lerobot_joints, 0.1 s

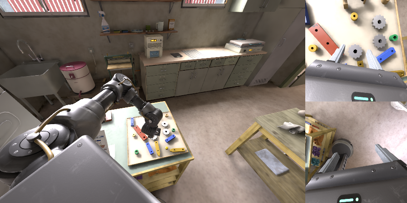R joints -27 134 18 109 -61 31 135, 450 -469 1202, 0 0 -100, 0 -100 0, 110. L joints 79 33 -122 115 -67 -51 17, 471 290 873, 43 19 -88, 40 -92 0, 65. Torso joints 845. Base. Head 35 41. Camera 119 47 1548, 61 43 -66, 57 -82 0
{"right_j1.pos": -26.8, "right_j2.pos": 134.2, "right_j3.pos": 18.4, "right_j4.pos": 109.2, "right_j5.pos": -60.8, "right_j6.pos": 30.9, "right_j7.pos": 135.2, "right_grip.pos": 100, "left_j1.pos": 79.3, "left_j2.pos": 32.7, "left_j3.pos": -122.2, "left_j4.pos": 115.1, "left_j5.pos": -66.9, "left_j6.pos": -50.8, "left_j7.pos": 17.0, "left_grip.pos": 59, "t1.pos": 844.8, "forward.pos": 0.0, "left.pos": 0.0, "turn_left.pos": 0.0, "pan.pos": 35.0, "tilt.pos": 41.5}

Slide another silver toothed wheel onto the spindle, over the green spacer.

{"right_j1.pos": -26.8, "right_j2.pos": 134.2, "right_j3.pos": 18.4, "right_j4.pos": 109.2, "right_j5.pos": -60.8, "right_j6.pos": 30.9, "right_j7.pos": 135.3, "right_grip.pos": 100, "left_j1.pos": 78.7, "left_j2.pos": 32.5, "left_j3.pos": -122.2, "left_j4.pos": 115.1, "left_j5.pos": -65.9, "left_j6.pos": -51.5, "left_j7.pos": 15.3, "left_grip.pos": 59, "t1.pos": 844.9, "forward.pos": 0.0, "left.pos": 0.0, "turn_left.pos": 0.0, "pan.pos": 35.0, "tilt.pos": 41.5}
